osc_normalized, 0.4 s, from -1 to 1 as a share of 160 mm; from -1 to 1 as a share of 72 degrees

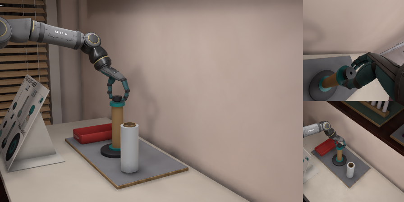R 656 -20 986, 0 1 -100, 56 -83 -1, 44, tips 13 11 105, 18 68 106, 3 68 106. Base. Camera 148 -1105 1241, 50 84 -22, 86 -51 1

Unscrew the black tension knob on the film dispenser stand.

[-0.007, 0.005, -0.004, -0.003, 0.001, -0.102, 0.63, -0.005, 0.099, -0.006, 0.000, -0.074, -0.006, 0.005, -0.073, -0.005, 0.000, 0.000, 0.000]
